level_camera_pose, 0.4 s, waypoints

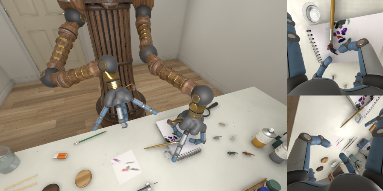R -77 517 400, 25 87 -42, 7 -45 -89, 47, tips 0 -33 163, 146 0 157, 0 33 163, -146 0 157. L 221 616 384, -3 100 -5, -83 0 56, 36, tips 0 28 163, 145 0 158, 0 -28 163, -145 0 158. Camera 650, 1 65 76, 100 -1 0
R481629350525587458507455411047t500500500i500500500m500500500r500500500 L555654346497600495417500556036t500500500i500500500m500500500r500500500

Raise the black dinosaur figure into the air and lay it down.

L555657346496600495417500556036i501500499r499500499
